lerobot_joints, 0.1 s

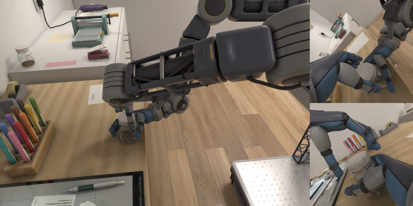R joints 16 82 24 86 141 60 -104, 858 3 46, 42 90 -11, 90 -43 -1, 69, tips 13 -1 105, 17 82 105, 4 79 106, -10 80 102. L joints 14 76 45 54 -8 49 -76, 847 -22 89, 0 -2 -100, -20 98 -2, 76, tips 18 5 104, 17 -84 106, 2 -82 106, -10 -77 103. Torso joints 529. Camera 788 481 527, -4 -79 -62, -100 8 -4
{"right_j1.pos": 15.8, "right_j2.pos": 82.2, "right_j3.pos": 24.0, "right_j4.pos": 86.1, "right_j5.pos": 140.8, "right_j6.pos": 60.5, "right_j7.pos": -104.4, "right_grip.pos": 86, "right_thumb_x.pos": 13.0, "right_thumb_y.pos": -1.3, "right_thumb_z.pos": 104.7, "right_index_x.pos": 17.2, "right_index_y.pos": 82.2, "right_index_z.pos": 105.4, "right_middle_x.pos": 3.8, "right_middle_y.pos": 78.7, "right_middle_z.pos": 105.5, "right_ring_x.pos": -10.4, "right_ring_y.pos": 79.7, "right_ring_z.pos": 102.2, "left_j1.pos": 13.6, "left_j2.pos": 75.5, "left_j3.pos": 45.4, "left_j4.pos": 54.3, "left_j5.pos": -8.0, "left_j6.pos": 48.8, "left_j7.pos": -76.0, "left_grip.pos": 94, "left_thumb_x.pos": 17.8, "left_thumb_y.pos": 5.4, "left_thumb_z.pos": 104.4, "left_index_x.pos": 17.4, "left_index_y.pos": -84.0, "left_index_z.pos": 105.5, "left_middle_x.pos": 1.6, "left_middle_y.pos": -81.7, "left_middle_z.pos": 105.9, "left_ring_x.pos": -10.5, "left_ring_y.pos": -77.1, "left_ring_z.pos": 103.3, "t1.pos": 529.1}

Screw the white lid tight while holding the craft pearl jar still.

{"right_j1.pos": 15.8, "right_j2.pos": 82.2, "right_j3.pos": 24.0, "right_j4.pos": 86.1, "right_j5.pos": 140.7, "right_j6.pos": 60.4, "right_j7.pos": -104.2, "right_grip.pos": 100, "right_thumb_x.pos": 13.0, "right_thumb_y.pos": -11.9, "right_thumb_z.pos": 102.8, "right_index_x.pos": 17.7, "right_index_y.pos": 90.0, "right_index_z.pos": 104.1, "right_middle_x.pos": 3.8, "right_middle_y.pos": 89.0, "right_middle_z.pos": 104.7, "right_ring_x.pos": -10.4, "right_ring_y.pos": 88.0, "right_ring_z.pos": 102.5, "left_j1.pos": 13.9, "left_j2.pos": 75.0, "left_j3.pos": 45.1, "left_j4.pos": 55.3, "left_j5.pos": -7.8, "left_j6.pos": 47.5, "left_j7.pos": -74.9, "left_grip.pos": 100, "left_thumb_x.pos": 13.5, "left_thumb_y.pos": 11.2, "left_thumb_z.pos": 102.6, "left_index_x.pos": 17.5, "left_index_y.pos": -89.2, "left_index_z.pos": 104.4, "left_middle_x.pos": 3.4, "left_middle_y.pos": -89.7, "left_middle_z.pos": 104.7, "left_ring_x.pos": -10.4, "left_ring_y.pos": -89.6, "left_ring_z.pos": 102.2, "t1.pos": 529.2}
